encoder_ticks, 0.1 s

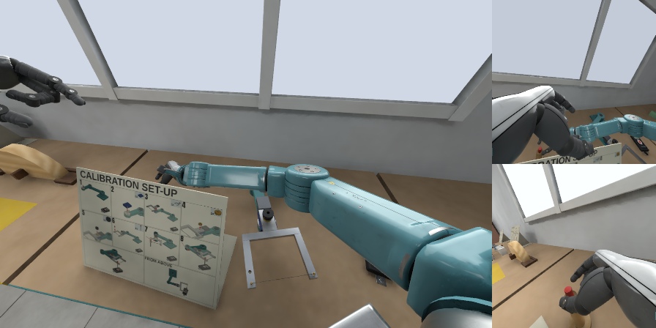R joints 75 6 -82 66 27 -30 112, 643 128 128, 12 81 -58, 99 -15 0, 20, tips 15 22 124, 16 71 125, 6 44 74. L joints 81 36 -20 83 104 -95 37, 499 172 451, -41 -71 -58, -87 50 0, 43, tips 15 -7 124, 15 -87 126, 6 -43 74. Torso joints 285. Base. Head -20 40. Camera 157 -29 549, 72 -26 -64, -34 -94 0
2897,2120,1110,2800,2357,1712,3326,20,15,22,124,16,71,125,6,44,74,2972,2455,1824,2998,3229,968,2472,43,15,-7,124,15,-87,126,6,-43,74,285,0,0,2048,1820,2504

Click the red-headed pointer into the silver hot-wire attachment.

2885,2108,1112,2777,2346,1724,3326,20,15,22,124,16,71,125,6,44,74,2972,2455,1824,2998,3229,968,2473,43,15,-7,124,15,-87,126,6,-43,73,285,0,0,2048,1821,2504
